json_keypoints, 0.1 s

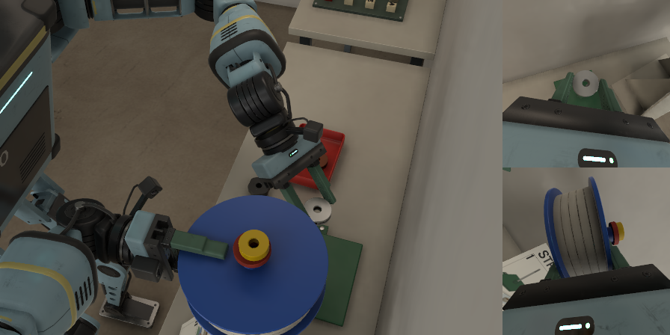R 537 -104 346, 100 6 0, 0 -1 100, 62. L 625 87 235, 60 -36 -71, -51 -86 0, 47. Base. Camera 717 -392 1020, -23 54 -81, 95 32 -5
{"right": {"points": [417.3, -111.2, 345.7, 537.2, -103.9, 304.9, 537.1, -104.4, 386.8]}, "left": {"points": [552.8, 129.8, 320.7, 608.1, 58.0, 235.3, 642.3, 115.3, 235.4]}, "base": [0.0, 0.0, 0.000]}

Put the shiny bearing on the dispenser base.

{"right": {"points": [416.7, -111.2, 346.0, 537.0, -104.0, 327.9, 536.0, -104.3, 369.7]}, "left": {"points": [551.9, 124.5, 312.7, 606.0, 54.0, 227.3, 637.8, 101.4, 227.3]}, "base": [0.1, 0.2, 0.000]}
